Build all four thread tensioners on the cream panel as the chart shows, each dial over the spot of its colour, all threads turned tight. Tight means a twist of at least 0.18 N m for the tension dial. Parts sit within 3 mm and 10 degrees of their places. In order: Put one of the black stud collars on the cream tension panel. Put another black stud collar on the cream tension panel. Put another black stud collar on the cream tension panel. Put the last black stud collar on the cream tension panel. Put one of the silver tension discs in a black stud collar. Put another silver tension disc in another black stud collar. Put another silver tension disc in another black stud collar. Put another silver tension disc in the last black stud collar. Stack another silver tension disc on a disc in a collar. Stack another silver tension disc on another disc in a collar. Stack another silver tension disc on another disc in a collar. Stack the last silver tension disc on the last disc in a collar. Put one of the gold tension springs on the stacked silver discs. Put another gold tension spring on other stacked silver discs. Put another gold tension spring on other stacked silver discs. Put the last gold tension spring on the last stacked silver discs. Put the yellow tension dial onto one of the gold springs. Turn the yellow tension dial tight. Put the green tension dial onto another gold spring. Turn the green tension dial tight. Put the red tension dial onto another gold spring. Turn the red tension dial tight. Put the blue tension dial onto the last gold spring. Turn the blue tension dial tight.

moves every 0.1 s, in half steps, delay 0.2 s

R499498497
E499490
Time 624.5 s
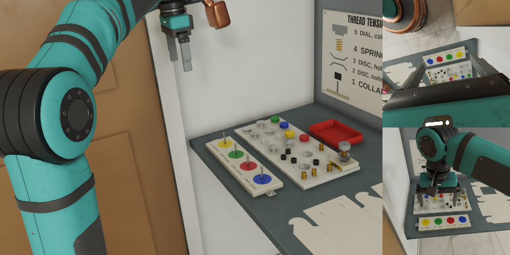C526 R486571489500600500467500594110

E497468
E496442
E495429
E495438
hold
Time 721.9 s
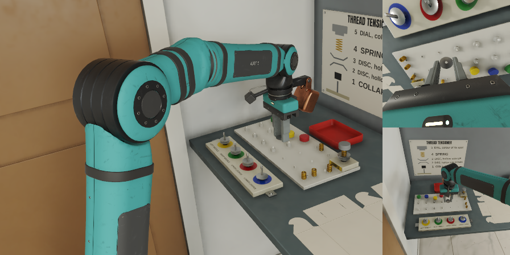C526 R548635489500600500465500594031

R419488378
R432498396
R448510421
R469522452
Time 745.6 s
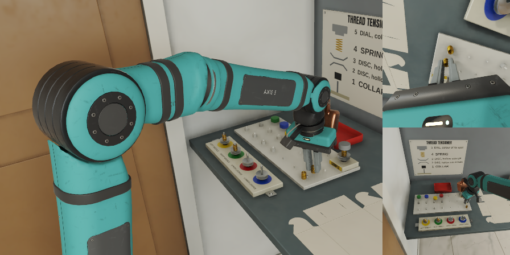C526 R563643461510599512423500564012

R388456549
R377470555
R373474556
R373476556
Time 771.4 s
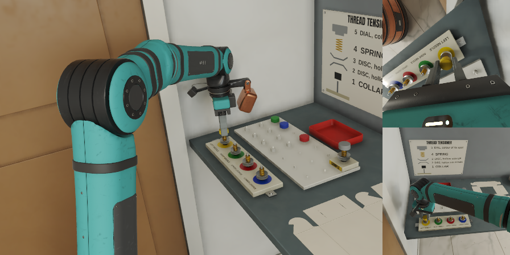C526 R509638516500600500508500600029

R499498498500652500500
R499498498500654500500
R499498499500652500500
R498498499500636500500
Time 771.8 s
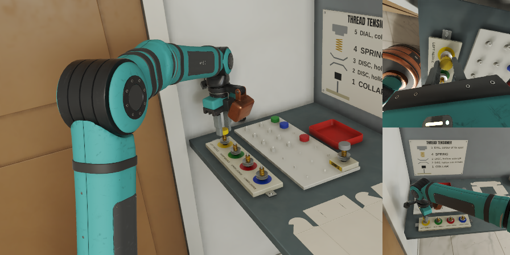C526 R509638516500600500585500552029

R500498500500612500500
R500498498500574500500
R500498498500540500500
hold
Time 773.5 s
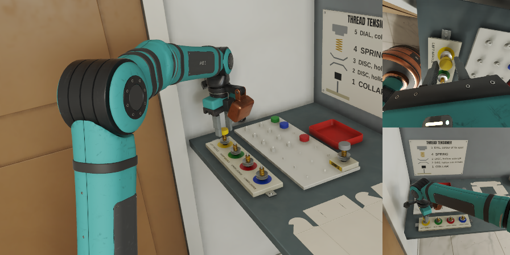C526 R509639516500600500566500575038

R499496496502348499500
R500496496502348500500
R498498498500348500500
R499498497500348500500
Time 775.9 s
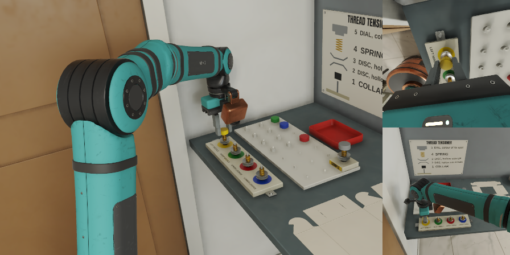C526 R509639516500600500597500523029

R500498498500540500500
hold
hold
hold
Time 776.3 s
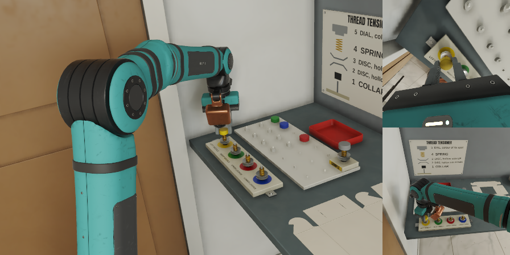C526 R509639516500600500599500484029

R500498500502500500500
hold
hold
hold
R500496498500500500500
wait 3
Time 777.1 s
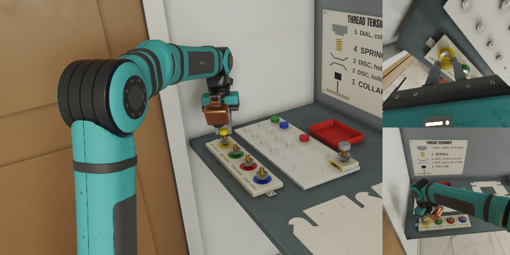C526 R509639516500600500598500481029

R500498498502472500510
R500498498502442500509
R500496498502402500500
R498496498500376500500
R498496498500358500500
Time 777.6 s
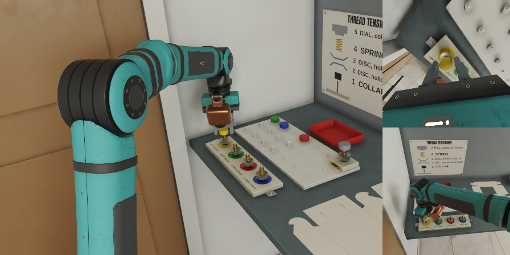C526 R509639516500600500600500492039

R499498498500350498500
R499496497501348498500
R500496497501348498500
R499496499500348500500
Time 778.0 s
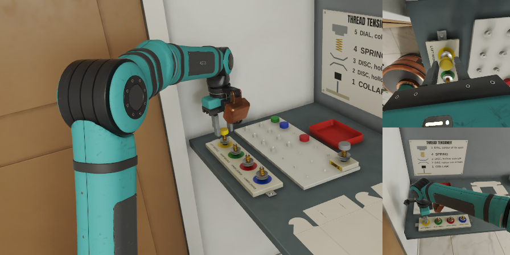C526 R509639516500600500581500559038

R499498498500348500500
R499498498500346500500
R500496498500346500500
R498496498500348500500
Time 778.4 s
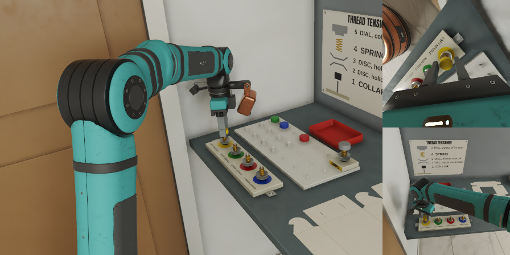C526 R509639516500600500510500599038

R499496497500348500500
R499498497503358499500
R500496497503378500500
R499496498502422499485
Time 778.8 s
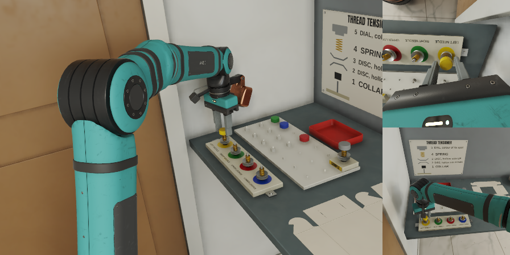C526 R509639516500600499433500574038

R499496498500484500500
R499498498500546500500
R499498498500598500500
R499498498500630500500
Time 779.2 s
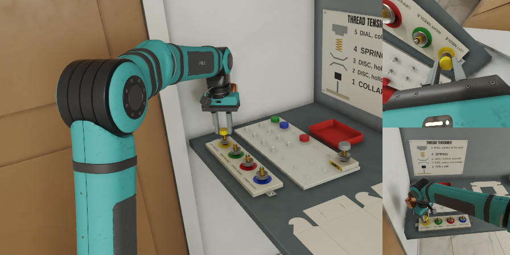C526 R509639516500600500405500531029

R499498498500646500492
R499498498501652502500
R500498497502652501500
R499498497502654501500
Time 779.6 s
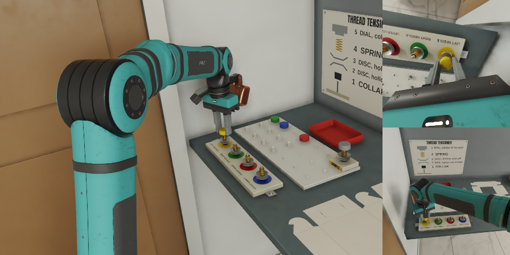C526 R509639516500600500439500579029

R500498498502652500500
R500498498500654500500
R500498498500652500500
R499498498500652500500
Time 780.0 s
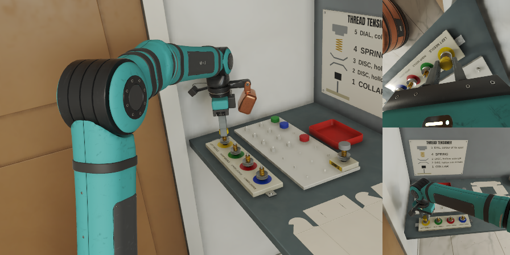C526 R509639516500600500519500598029

R499498498500652500500
R499498499500652500500
R499498497500636500500
R501498498500612500500
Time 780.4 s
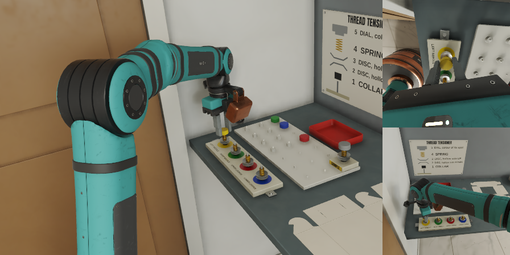C526 R509639516500600500590500543029

R500498498500574500500
R500498498500540500500
hold
hold
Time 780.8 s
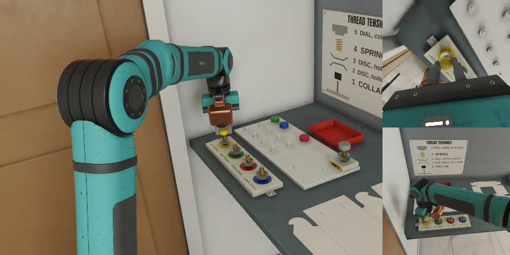C526 R509639516500600500599500489029

hold
hold
R500498498500472500510
R500498498500442500508
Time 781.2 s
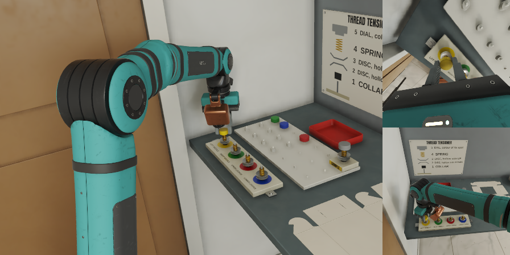C526 R509639516500600500598500481029

R500498498500404500500
R498496498500376500500
R498496498500358500500
R499496498500350500500
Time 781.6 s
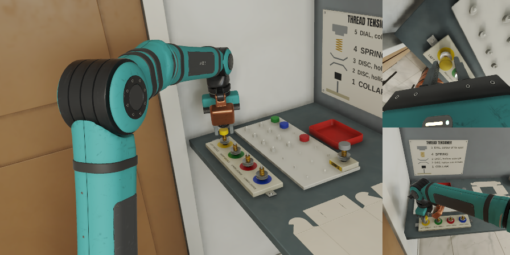C526 R510639516500600500600500505037

R499496497500348500500
R500496497500348500500
R499496499501348499500
R499496498502348499500
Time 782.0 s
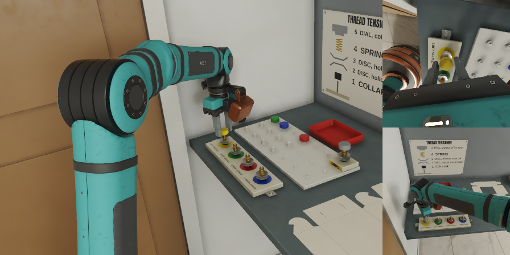C526 R509639516500600500566500575037

R497496499502348499500
R498498498500348500500
R498498498500348500500
R499498497500348500500
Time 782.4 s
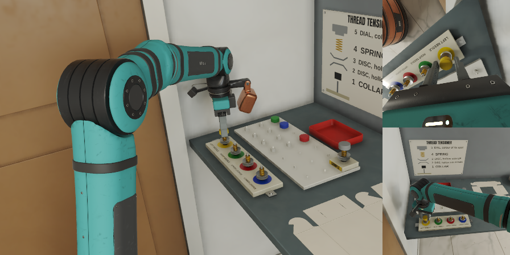C526 R509639516500600500479500598037

R499496497500358500500
R500496497500378500500
R500496497500422500486
R499496498500484500500
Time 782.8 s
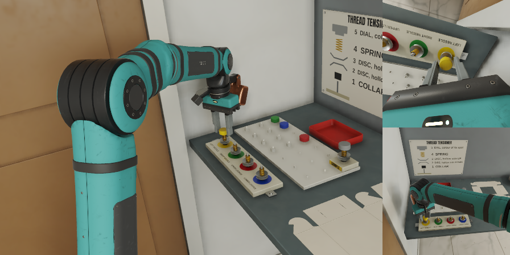C526 R509639516500600500419500559037

R499496498502546499500
R499498498502598499500
R499498498502630499493
R499498498500646500504
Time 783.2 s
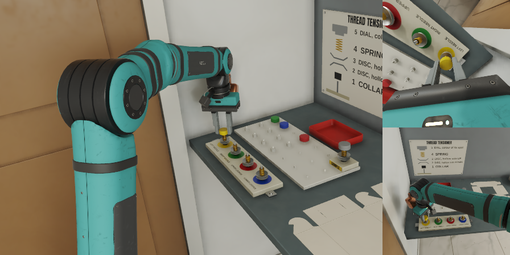C526 R509639516500600500410500544029

R500498497501650502500
R500498497502652501500
R499498497502652501500
R499498498500652500500
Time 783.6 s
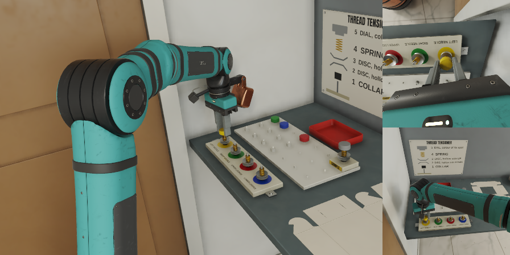C526 R509639516500600500457500590029

R498498498500652500500
R500498498500652500500
R499498498500654500500
R499498498500654500500
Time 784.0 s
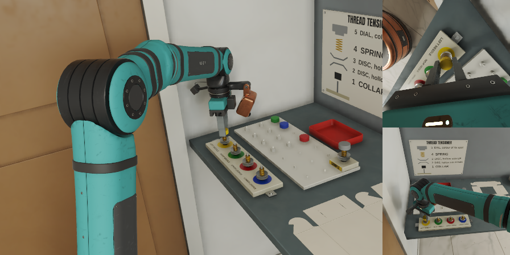C526 R509639516500600500538500592029

R499498499500652500500
R498498499500634500500
R500498500500612500500
R500498500500574500500
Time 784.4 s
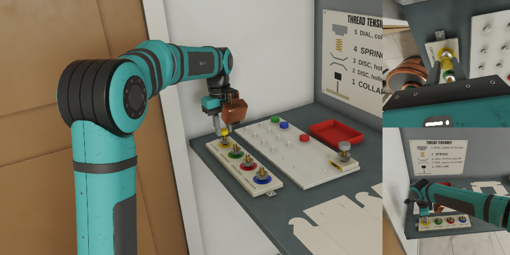C526 R509639516500600500594500533029

hold
R500496498502516500500
hold
hold
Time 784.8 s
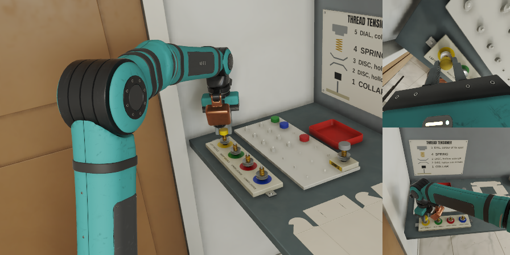C526 R509639516500600500599500484029

hold
R500496500500472500510
R500496500500442500509
R500498498500404500500
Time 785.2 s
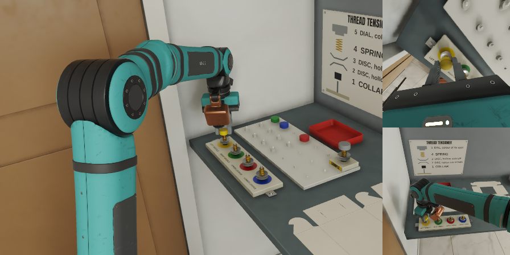C526 R509639516500600500598500482029

R498498498500380500500
R498498496500364500500
R498496498500356498500
R499496497501354498500
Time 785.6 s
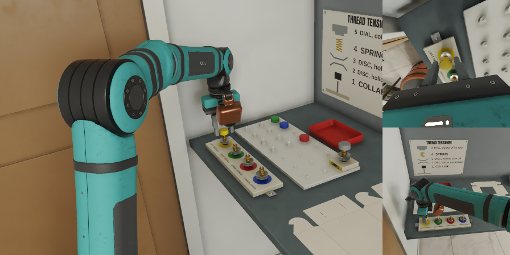C526 R509639516500600500592500540038

R500496497501352498500
R499496499500352500500
R499498498500352500500
R499498498500352500500
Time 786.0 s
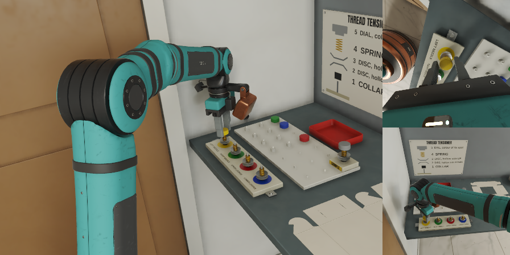C526 R509639516500600500544500590038

R500498498500354500500
R498496498500356500500
R499496498500374500500
R499496497502402501485
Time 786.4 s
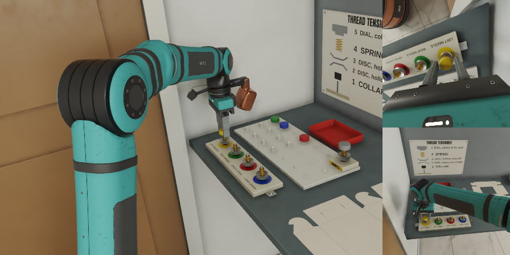C526 R509639516500600500465500594038

R500496497502460501500
R500496497501522501500
R500496497500580500500
R500496497500616500492
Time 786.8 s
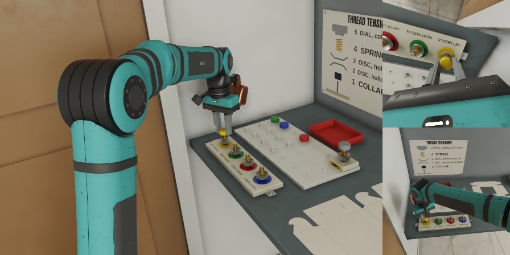C526 R509639516500600500428500569029

R500496497500636500500
R499496497500644500500
R499496497500646500500
R498496498502648500500
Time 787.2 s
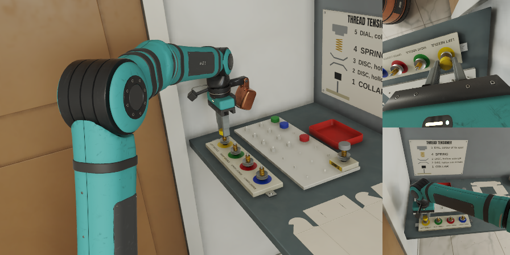C526 R509639516500600500487500599029

R498496498502648500500
R499496498502648499500
R499496498502646499500
R499496498502646499500
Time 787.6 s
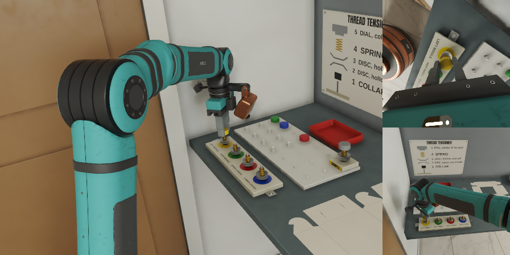C526 R509639516500600500555500584029

R498496499500644500500
R500496500500628500500
R500496500500604500500
R500496500500566500500
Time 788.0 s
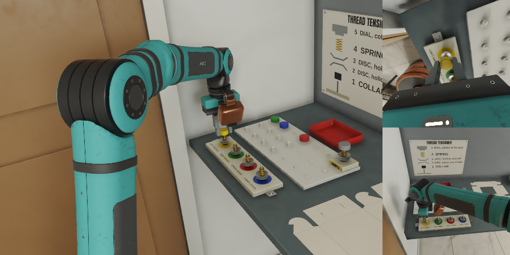C526 R509639516500600500598500520029

hold
hold
R500496500502504500500
hold
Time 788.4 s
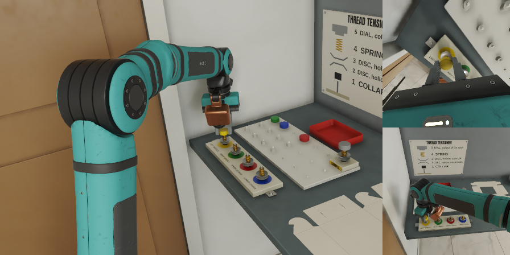C526 R509639516500600500598500483029

hold
hold
R500496498500500500500
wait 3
R500496498500500500500
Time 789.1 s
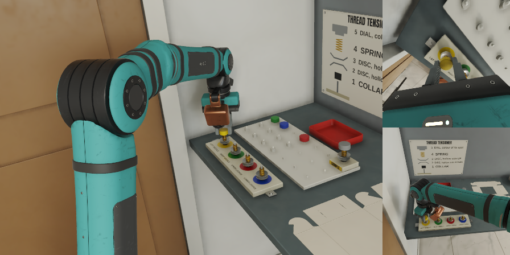C526 R509639516500600500598500481029

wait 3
R500496498502470500510
R500496500502440500508
R500496500500402500500
R500498498500378500500
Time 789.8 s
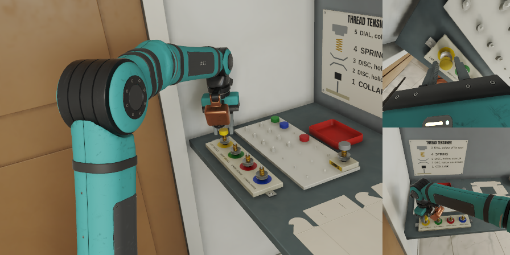C526 R509639516500600500600500492038

R498498498500362500500
R498498498500356500500
R499496497501352498500
R498496499501352498500
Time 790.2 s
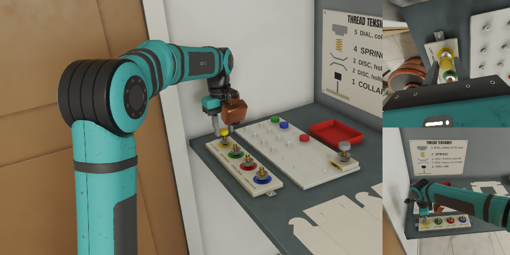C526 R509639516500600500582500558037

R499496499501352499500
R498496497500354500500
R499498496500354500500
R499498496500354500500
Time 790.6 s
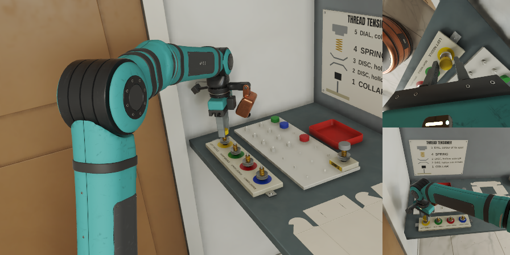C526 R509639516500600500524500597037

R500498498500356500500
R499496498500372500500
R498496499500400500486
R498496499501460498500
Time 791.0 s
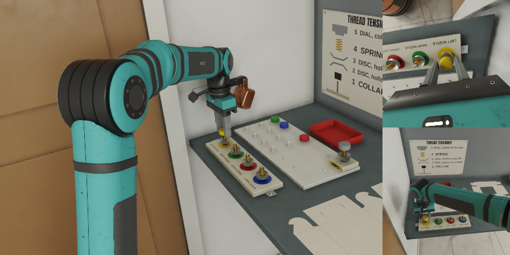C526 R509639516500600500440500580037

R499496499501522499500
R500496497501580499500
R500498497501616501500
R500498497502636501493
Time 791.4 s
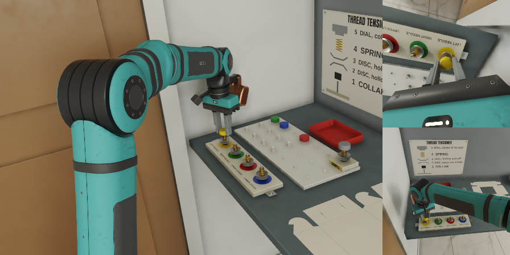C526 R509639516500600500431500573029

R499498497500644500504
R499498497500646500500
R498498498500648500500
R498498498500648500500
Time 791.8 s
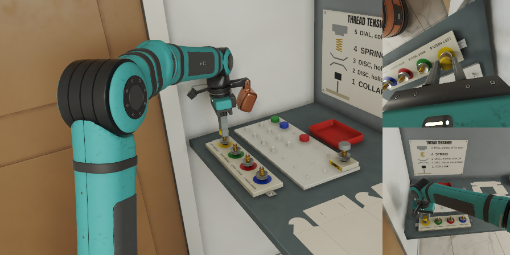C526 R509639516500600500497500600029

R499498498500648500500
R499498498500648500500
R499498498500648500500
R498498499500644500500
